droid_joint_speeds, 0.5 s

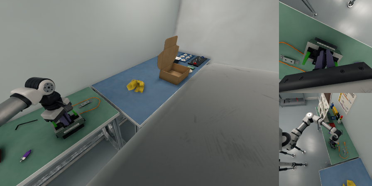R joints -46 100 84 106 79 93 84, 715 -66 85, 0 0 -100, -57 82 0, 8. Torso joints 587. Base. Camera 225 -65 539, 50 -59 -64, -76 -65 0

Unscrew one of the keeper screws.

[-0.01, 0.15, 0.11, 0.00, -0.11, -0.15, -2.05, 1.00, 0.000, 0.000, 0.000, 0.000]
